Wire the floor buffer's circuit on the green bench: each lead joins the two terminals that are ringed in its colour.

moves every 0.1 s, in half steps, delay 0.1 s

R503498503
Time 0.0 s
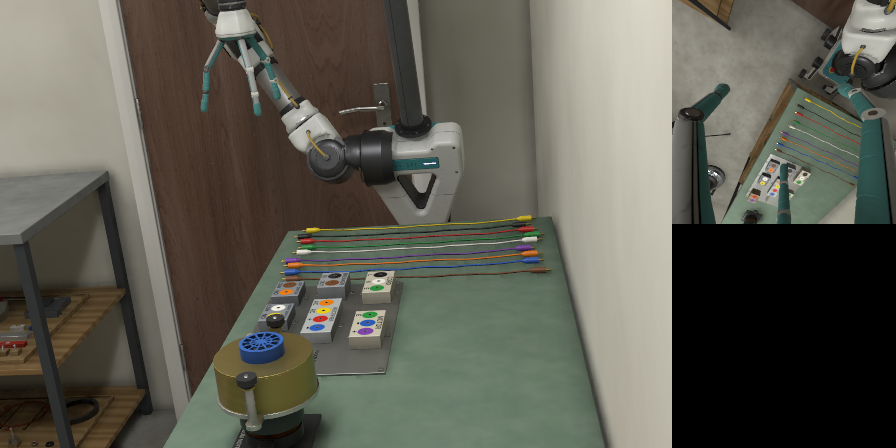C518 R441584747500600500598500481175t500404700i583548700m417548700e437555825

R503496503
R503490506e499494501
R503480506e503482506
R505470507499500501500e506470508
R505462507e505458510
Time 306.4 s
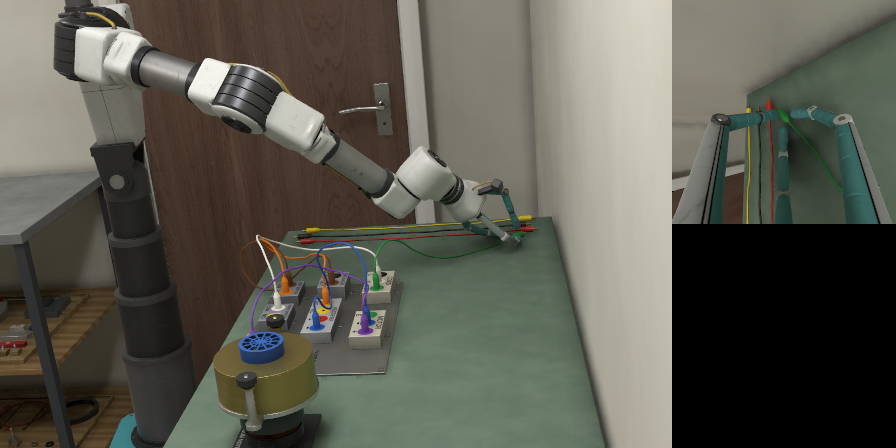C518 R574657699562564545448577463023t500483699i517508700m484509700e454563642

R497500500
R496508502i500502500m500502500
R496512502m501501500
R497514503i499501500m501501500
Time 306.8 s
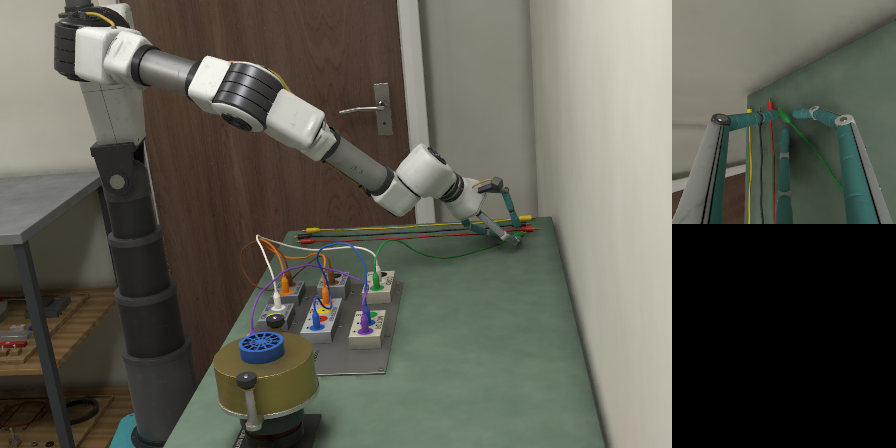C518 R574656699562564545448577463026t500483699i518511700m482511700e454562642

Ri498502500m502502500
hold
Rm502504500
R497508503i499505501
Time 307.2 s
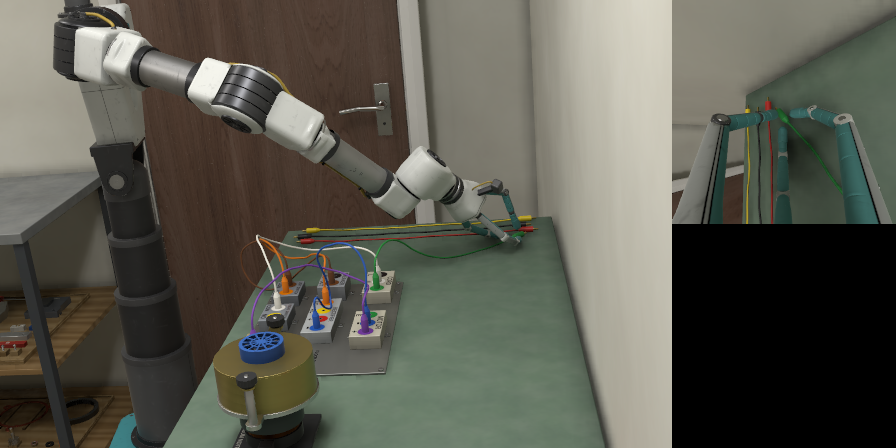C518 R574657699562564545448577463022t500483699i516507699m484507699e454563642

Ri499505501m502505501
Ri499506501m502506501
R497504503
R497498503i499507501m501507501
R497490503
R499490507i499507501m501507501
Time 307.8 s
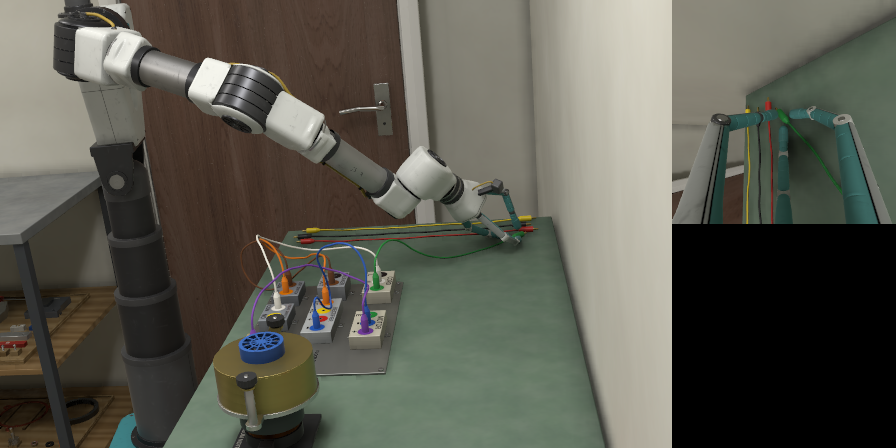C518 R574657699562564545448577463021t500483699i515508699m486508699e454563642

R500494508500502500500
R500502508m499503501
R499510507i501501501m499501501
R499514504m498500501
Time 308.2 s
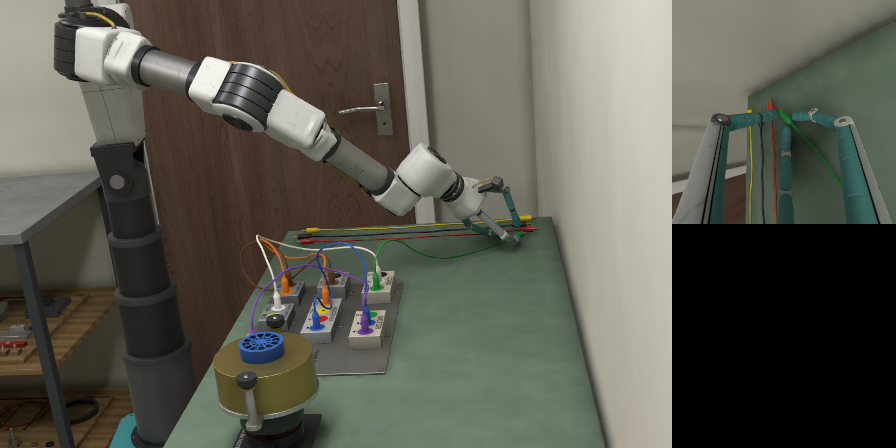C518 R574656700563564544447577463022t500483699i514512700m487512700e454562642

R499514504i502501501
Rm497502501
hold
Ri503505501m496505501
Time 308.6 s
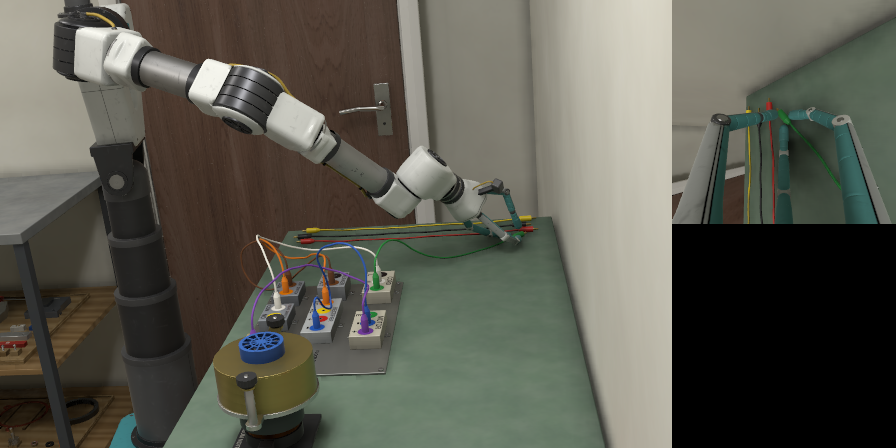C518 R575657700563564544447577463018t500483699i513507699m487507699e454563643

hold
Ri504506502
Rm496506502
R497502503i504507502
R497494503i505507502m495507502
R497490503499496501500
R502492504500490500500i505507502m495506502
R502496504500488500500i504505502m496505502
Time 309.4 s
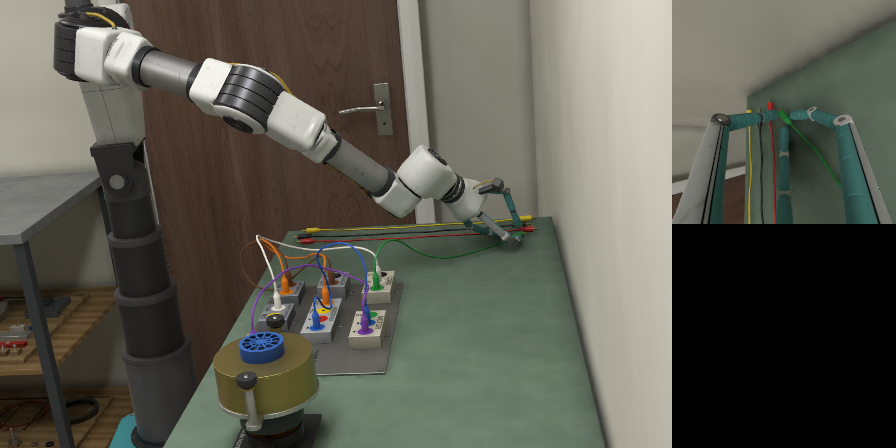C518 R575657700562564544447577463022t500483699i515509699m485509699e454563643

R502506504
R500512503i502502501m498502501
R497514503m499501501
Ri501502501
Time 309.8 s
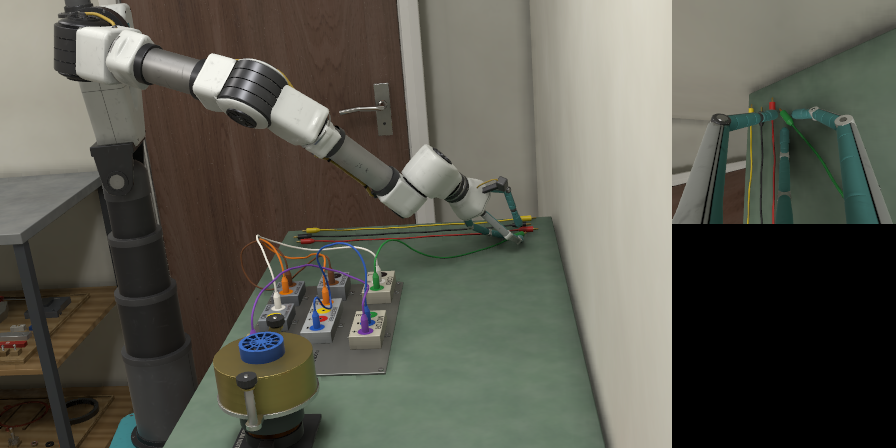C518 R575656700560564548450577461025t500483699i516510700m483510700e456561645

hold
Rm500504501
Ri501505502m500505501
Rm500506501
Ri501506502
R497508503t500502500i488495498m512495498
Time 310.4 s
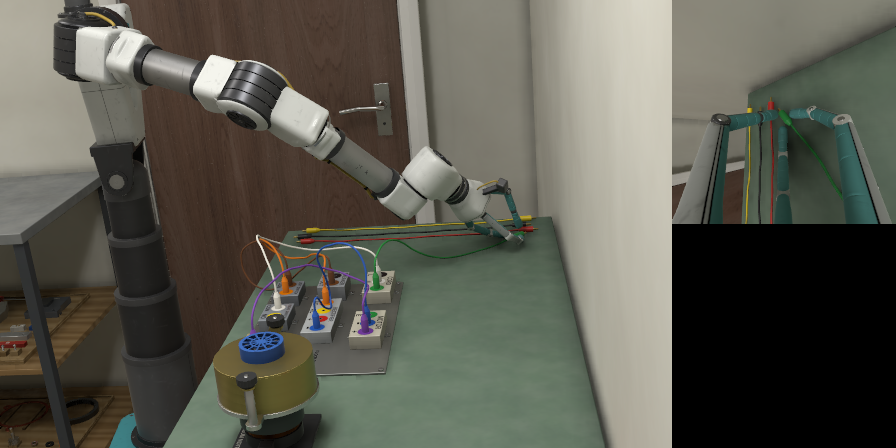C518 R575657700560564548450577461022t500483699i515507700m484507700e456562645

Ri483493494m517493494
Ri485494494m514494495
Ri491501497m509501497
Ri491503498
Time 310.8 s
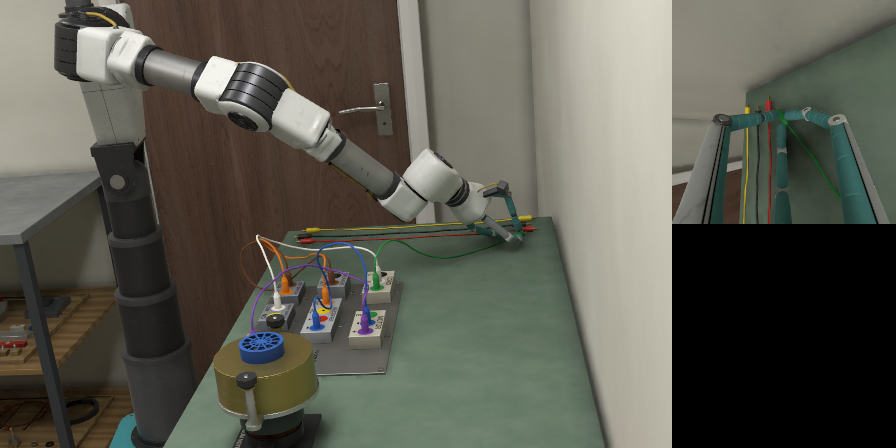C518 R575658700560564548449577460011t500485699i510501698m490501698e456563646

hold
Rm508502498
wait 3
R497492503
R497482503
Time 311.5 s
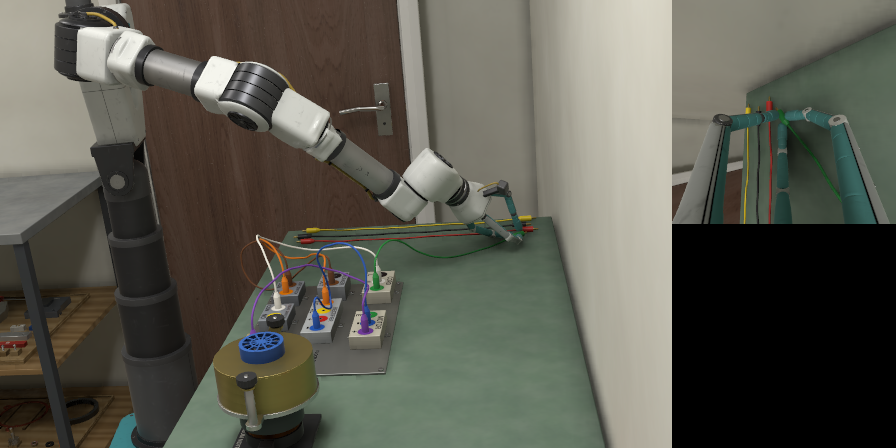C518 R575658700560564548449577460011t500485699i510503698m490503698e456563646

R497472503
R497464503
R497466503
R497470503
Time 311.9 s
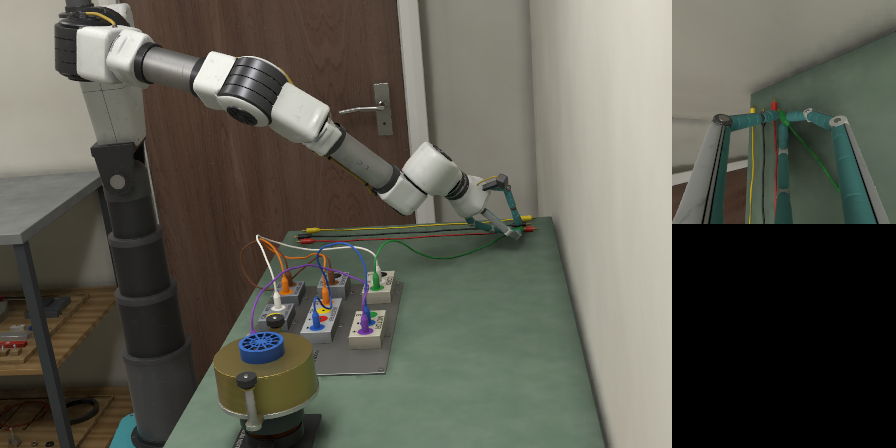C518 R575654700560564548450577460012t500485699i509505698m489505698e456560644

hold
hold
hold
hold
R494474497500502500500
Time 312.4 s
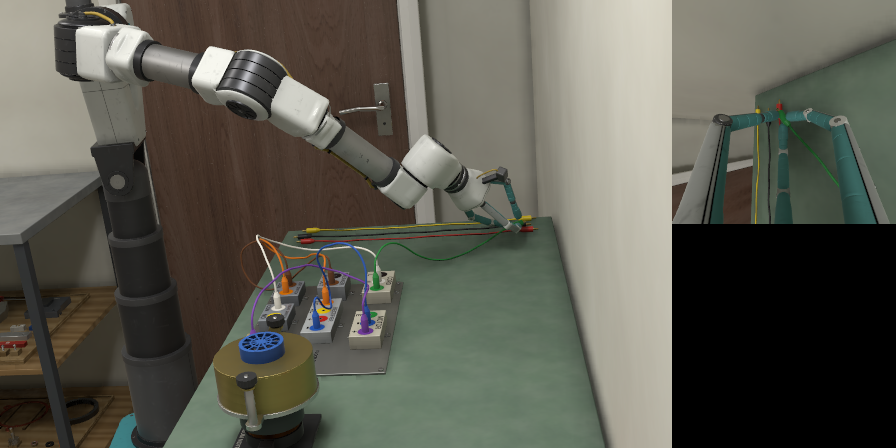C518 R575652701560564548449577460012t500485699i509505698m489505698e456557643

R490450496500508500500
R487418493499522499500
R480398495499538499500e468458440
R477386492500554500500e459470438
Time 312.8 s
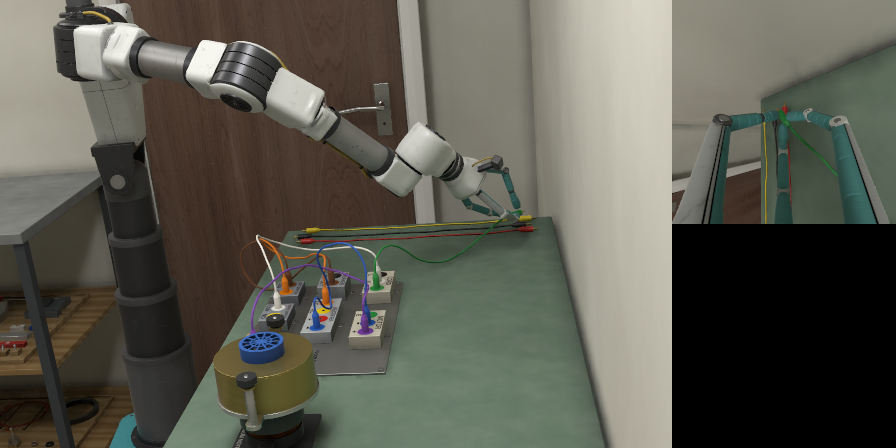C518 R574644699563564543447577464012t500485699i509505698m489505698e454553639

R470386488499562501500
R462394479499568501500
R456408468499572504500
R449430455499574510500
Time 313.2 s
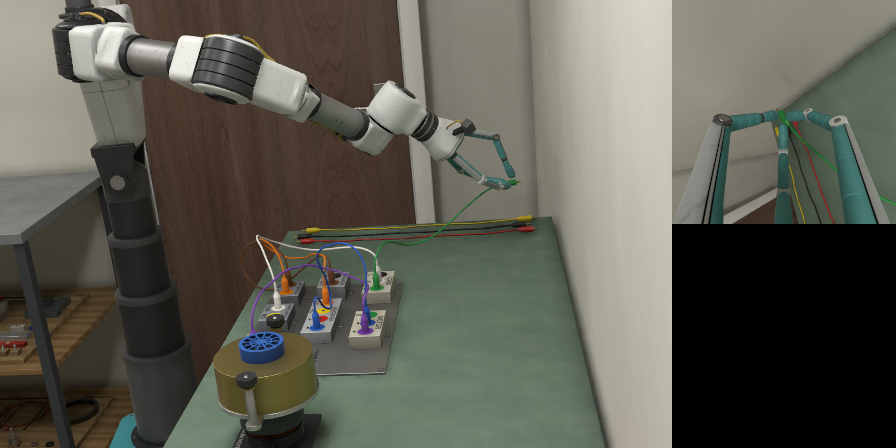C518 R570626695574565518437576485012t500485699i509505698m489505698e448547630

R445446447501574517500
R443468444502574521500
R444480443505574524500
R445490441508574527500
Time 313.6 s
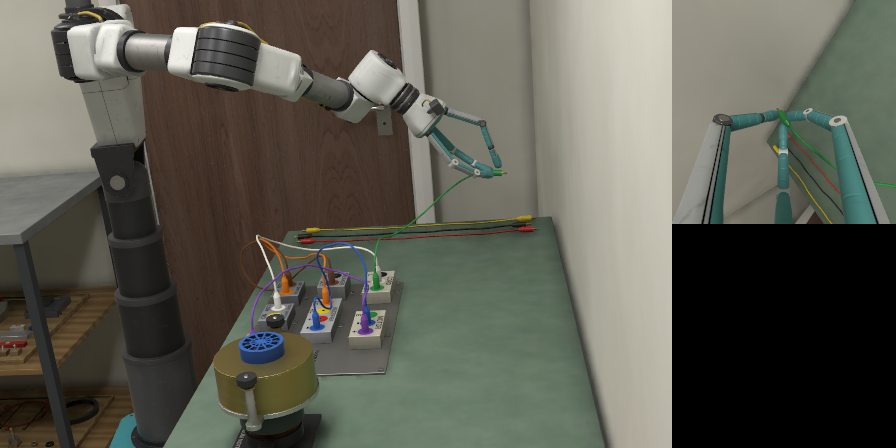C518 R561618684569571488430570515012t500485699i509505698m489505698e448542629

R448492441512574528500
R448494441515574528500
R448496441519574526500e512486514
R449494440524574525500e503484506
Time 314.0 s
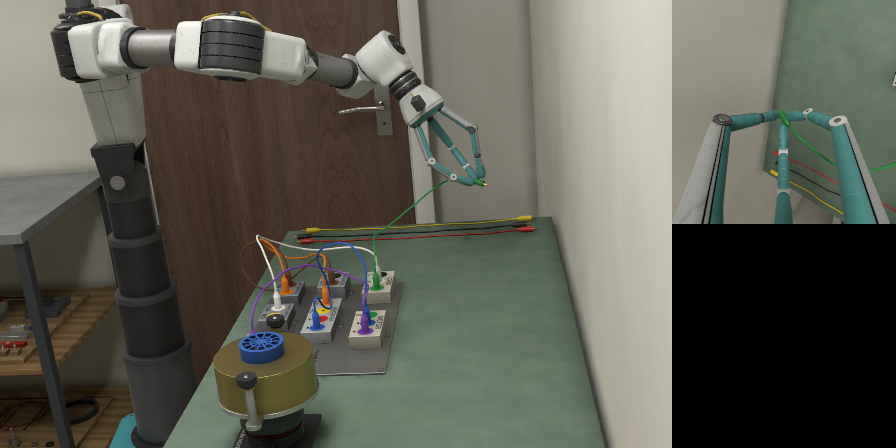C518 R551618672548582469434557549012t500485699i509505698m489505698e451539633

R451492438526572522500
R451492435531572520500
R449494434533570517500
R448496433534570513500
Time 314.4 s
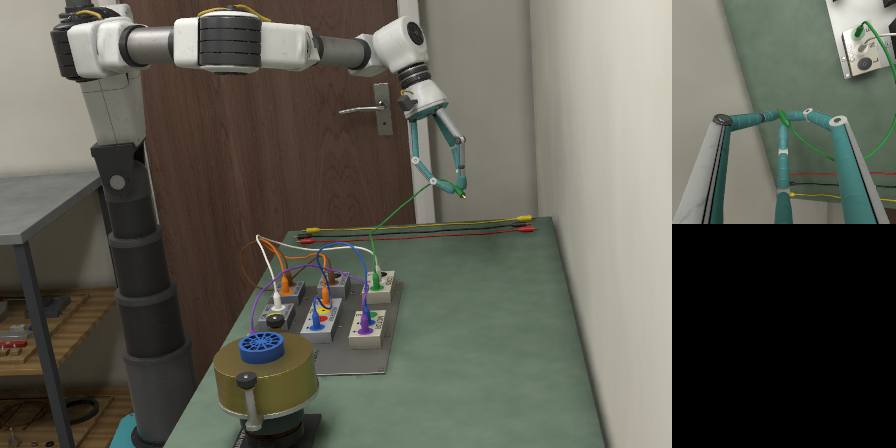C518 R542618661523592469456539581012t500485699i509505698m489505698e450537632

R446494431537568510500
R445494430538566506500
R443494429540566501500
R439496427541564497500e416506426
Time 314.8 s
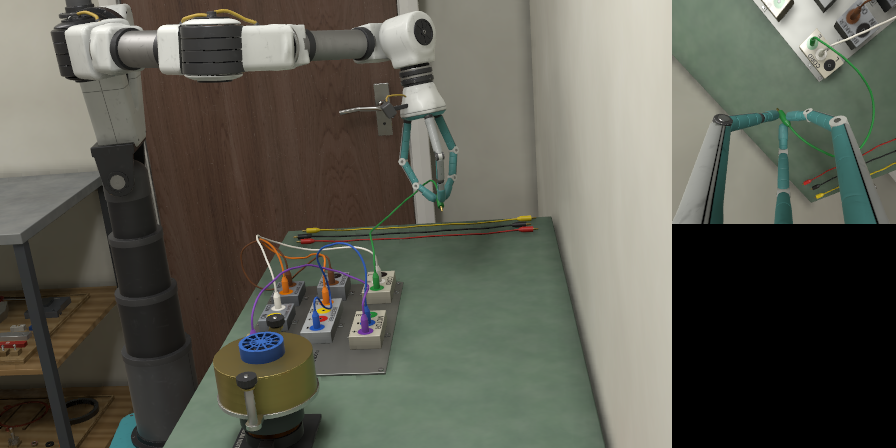C518 R532618650509598484490517598012t500485699i509505698m489505698e444538624

R436496425542562493500e402506420
R433496425541560488500e386510420
R430496422542558484500e372510420
R426498421540556480500
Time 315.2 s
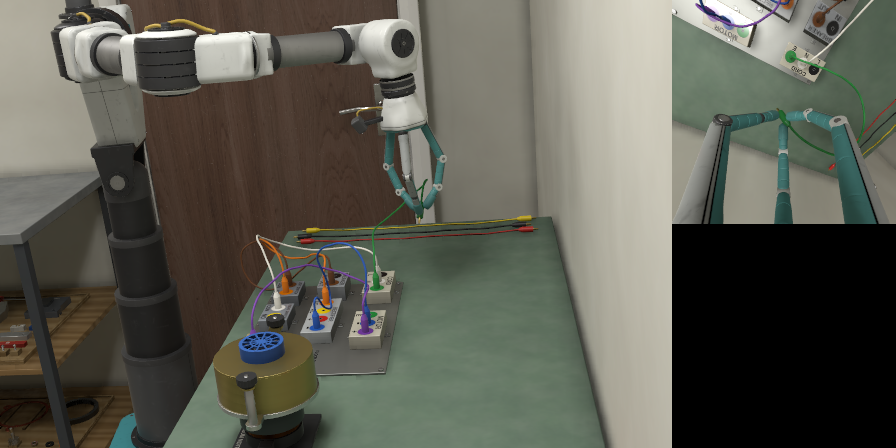C518 R522618639511599505526493596012t500485699i509505698m489505698e428539611

R422498417540552477500
R416498411540544474500
R411502407540532471500
R408514402537518469500
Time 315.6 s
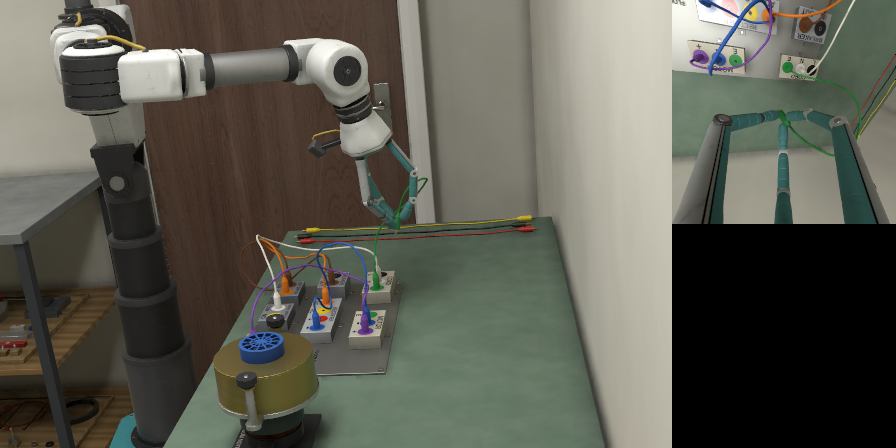C518 R511618625528594522549466580012t500485699i509505698m489505698e402541599

R407534400535504467500
R420566413533498470500
R441594432529496472500
R464608459519498479500
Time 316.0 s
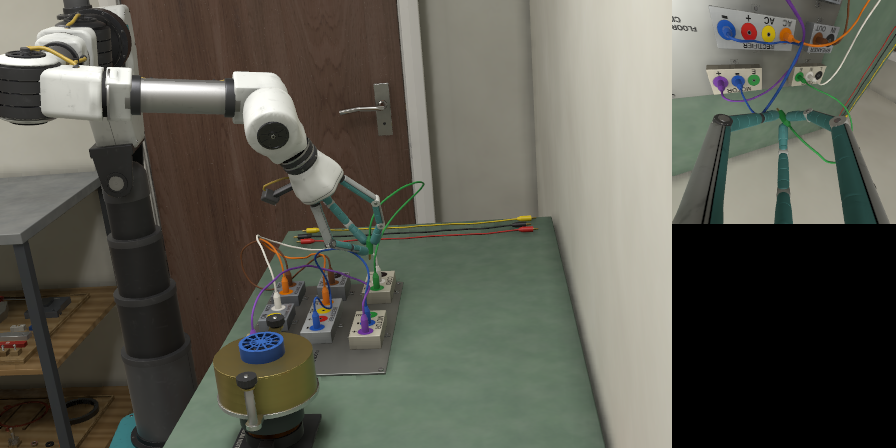C518 R497624610544581540544442569012t500485699i509505698m489505698e378540595

R481602480
R491580495
R496556502
R497530503500498500500
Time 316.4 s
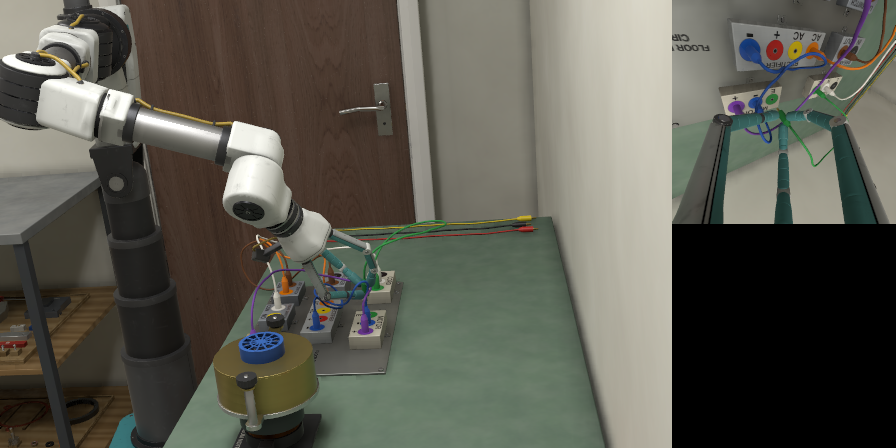C518 R495641606549575545539435565012t500485699i509505698m489505698e379542595

hold
hold
R497498506500500500500
hold
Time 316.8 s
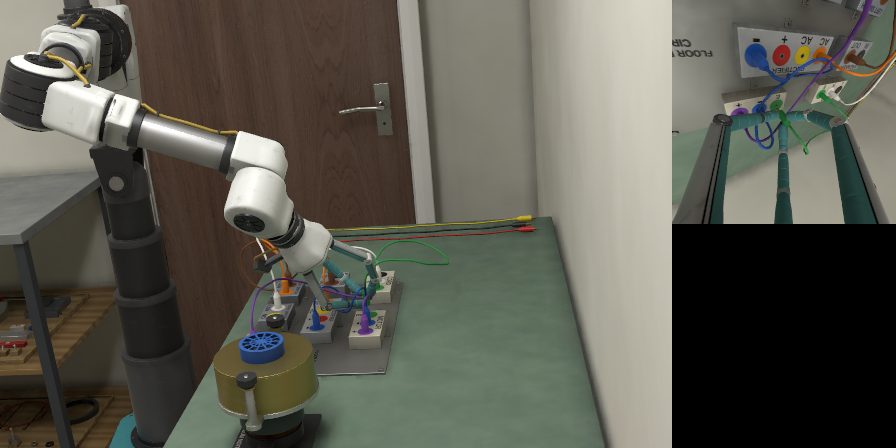C518 R495643606549574545539435565012t500485699i509505698m489505698e381543595

hold
hold
hold
hold
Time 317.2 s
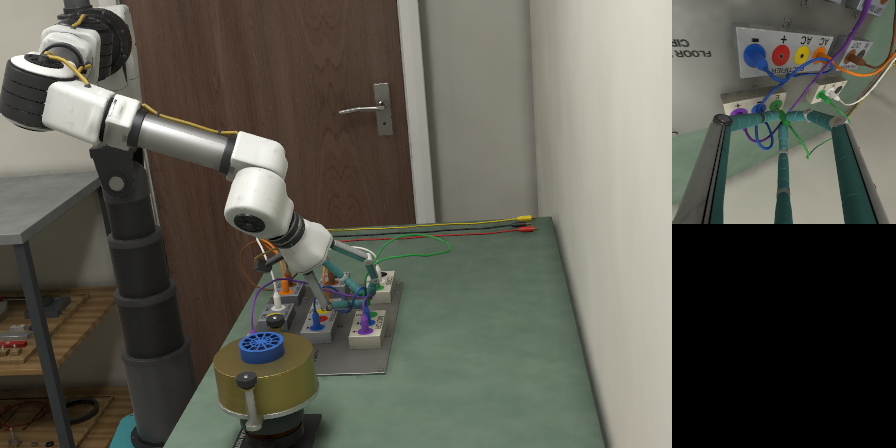C518 R495644606549574545539435565012t500485699i509505698m489505698e381543595

R497504503501500496500
R497510506504498493500
R499512504
R502508504
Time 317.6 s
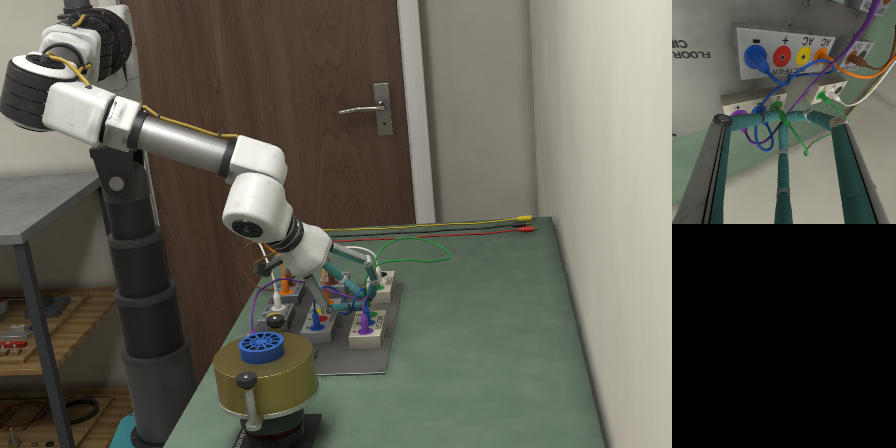C518 R495645607551573546537433564012t500485699i509505698m489505698e381543595

R502504504500500497500
R500502506
R499504504
R497504503
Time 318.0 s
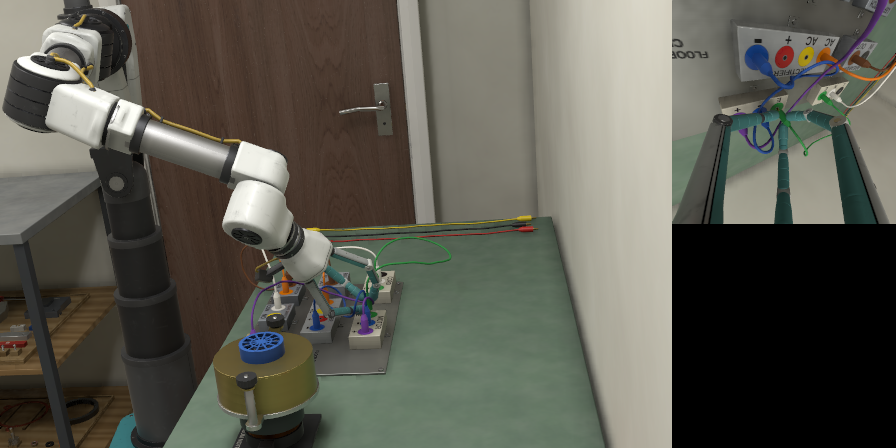C518 R495646607552572547536432564012t500485699i509505698m489505698e383544595

R499504501
R497504503
hold
R497502503
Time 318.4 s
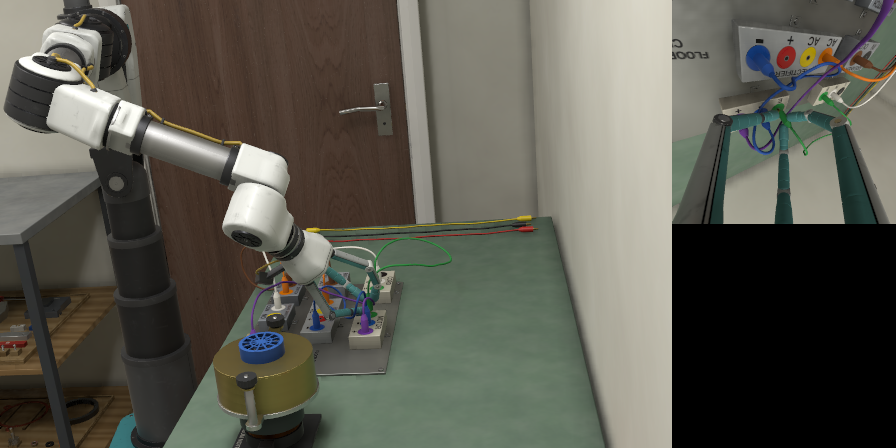C518 R495647607552571547536432564013t500485699i509507699m489506699e383544595

hold
hold
R499500504
R500500506
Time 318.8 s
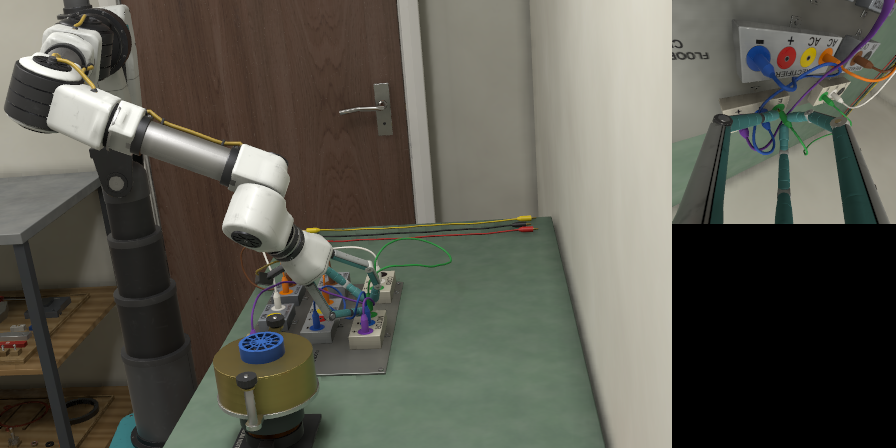C518 R495647607552571547536432564014t500485699i509507699m489506699e383544595

R500500503
R500500500
R497500497
R494502497
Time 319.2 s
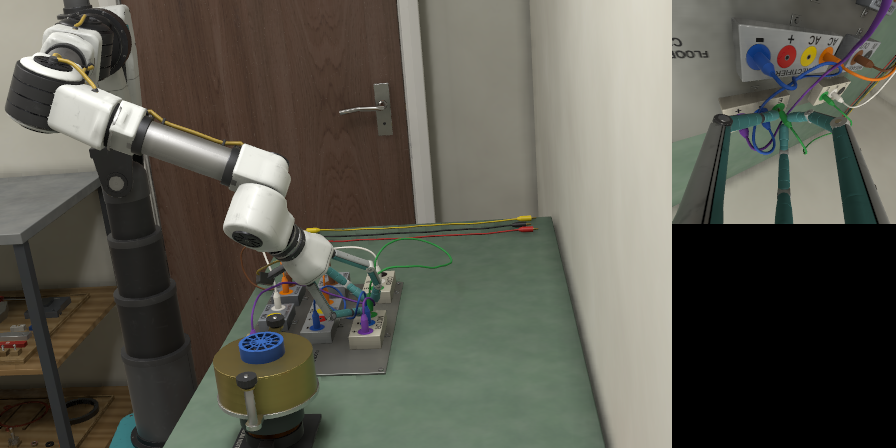C518 R496647607552571547536432564014t500485699i509507699m489506699e384544595

R492502500
R490502505500502500500
R492502509499508501500
R493502513499516501500
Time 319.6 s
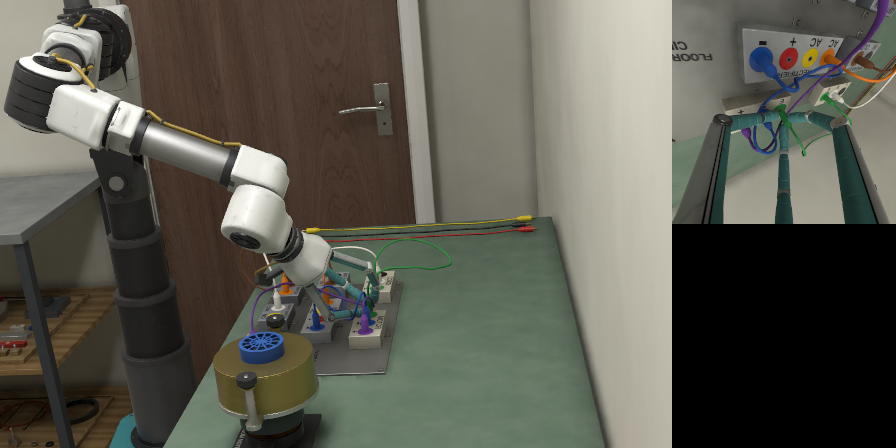C518 R495647606552571547536432564014t500485699i509508699m488507699e383544595

R495502512499526501500
R496504510500530500500
R497504503500512500500
R500502497500488500500
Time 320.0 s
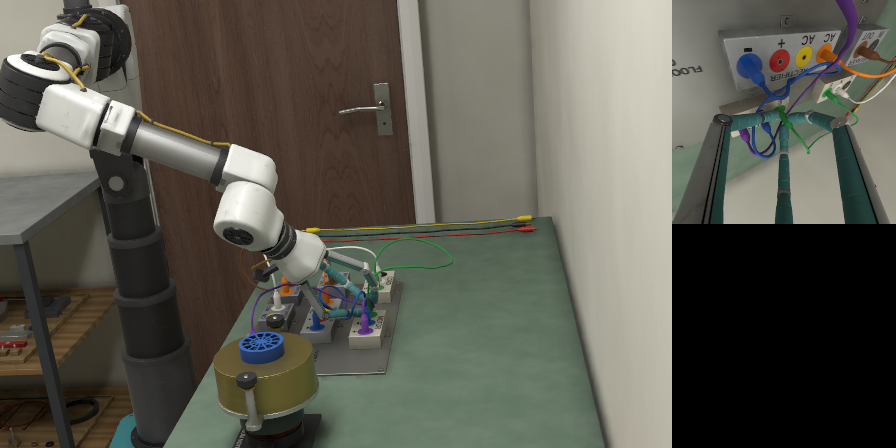C518 R495648607558572539545432558014t500485699i509508699m488507699e379543595

R501502496500474500500
R503502497501474501500
hold
R499500501500492500500
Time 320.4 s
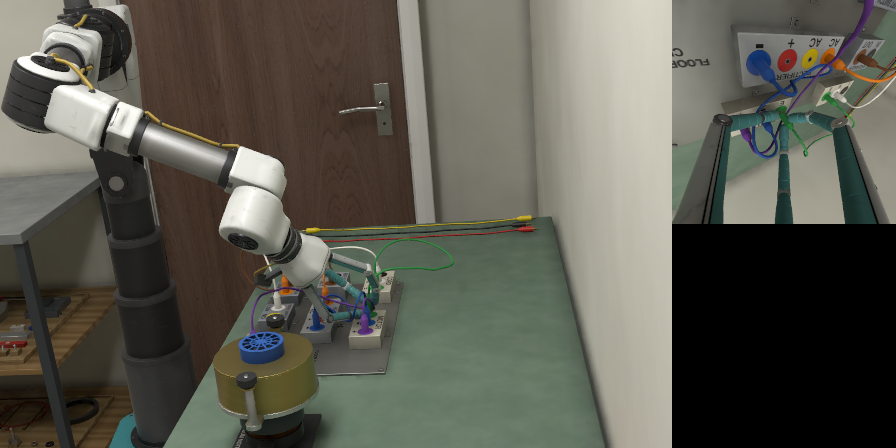C518 R495648606553571546538432563014t500485699i508509699m488507699e382544595

R497498503
R497496506
hold
hold
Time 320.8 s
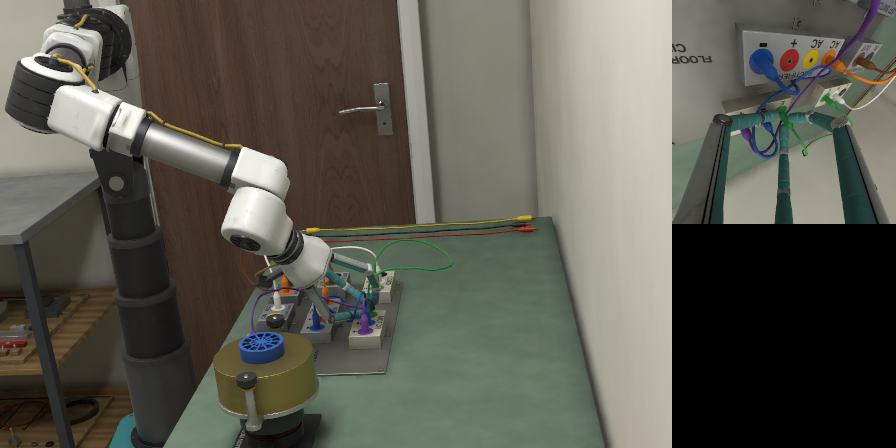C518 R495648606552571547536432564014t500485699i509508699m489506699e384544595

hold
hold
R497474503
R499448504499498501500
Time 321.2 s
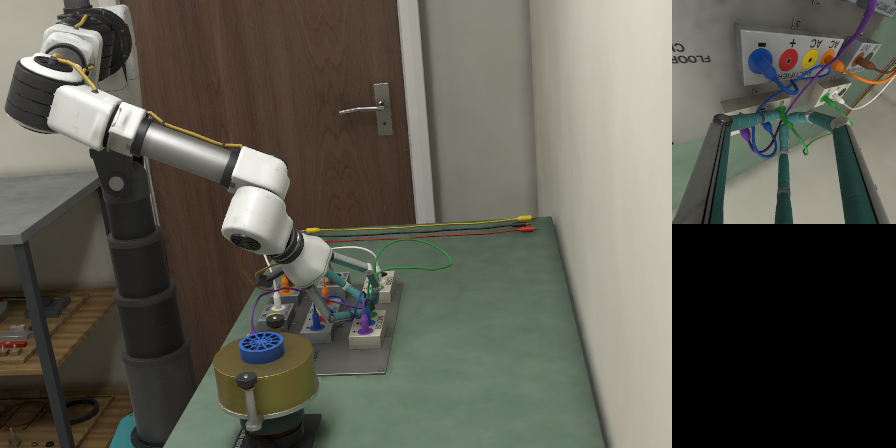C518 R495648607552571547536432564014t500485699i509508699m489506699e384544595

R500412503495490506500
R504388504489482509500
R510380509486474512500
R519384520482470513500
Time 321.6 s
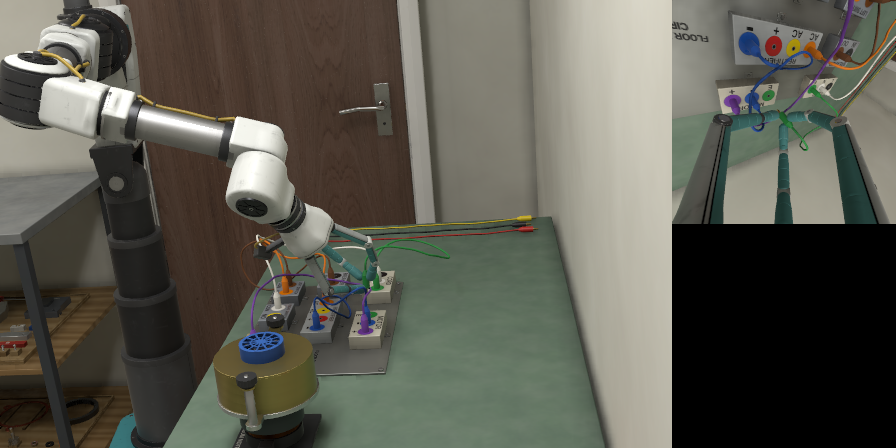C518 R495634607547575547534435568013t500485699i509507699m489505698e380542595

R537406540479466514500
R555430559476464514500
R569458572475462512500
R574476579475460512500e623492523
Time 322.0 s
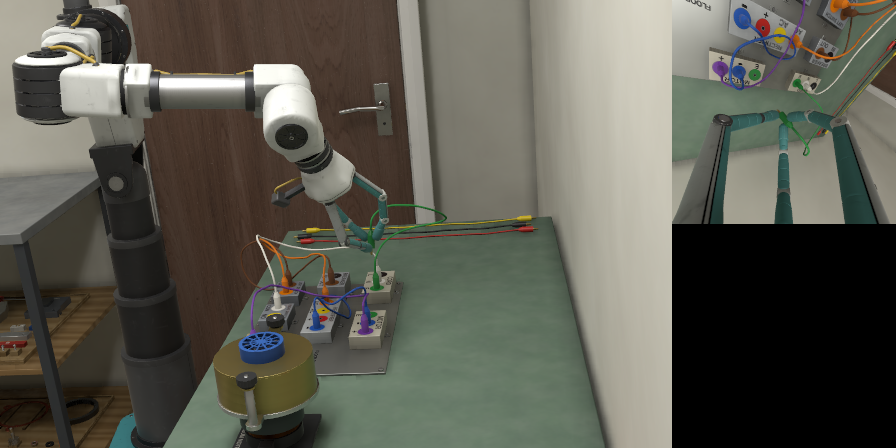C518 R501620613531583546524447581013t500485699i509507699m489505698e386541596

R573490581474460511500e626488532
R573490581471460508500e625484539
R571494579470458505500e619488545
R570494578469458504500
